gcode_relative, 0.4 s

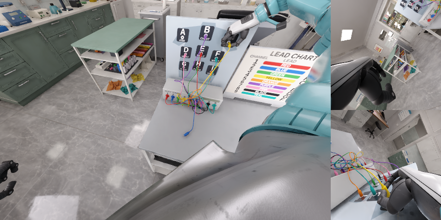R 442 -635 356, 25 -16 -96, 61 80 2, 2, tips 21 35 106, 19 58 108, 7 46 62. L 429 338 182, 55 -6 -83, -71 50 -50, 13, tips 18 -27 107, 17 -67 108, 7 -43 74. Base. Head -33 52. Camera 117 -41 597, 51 -34 -79, -55 -84 0

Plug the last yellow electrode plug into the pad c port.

T1 G91 G1 X2.6 Y0.5 Z-1.9 A0.0 B0.0 C0.0 S0.0
T1 M100 (thumb) 1.6 -0.1 0.7
T1 M100 (index) -0.1 1.0 -0.6
T2 G91 G1 X0.0 Y0.0 Z0.0 A0.0 B0.0 C0.0 S12.5
